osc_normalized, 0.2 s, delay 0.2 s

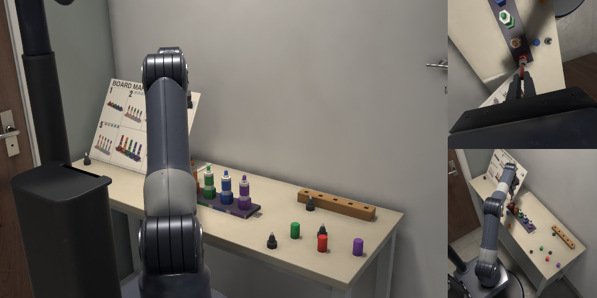R 502 378 186, -1 0 -100, -100 7 1, 9. Base. Camera -554 -592 693, 75 56 -37, 59 -81 -3

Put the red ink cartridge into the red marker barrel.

[-0.007, 0.002, -0.055, 0.012, -0.001, 0.000, 1.00, 0.000, 0.000, 0.000]
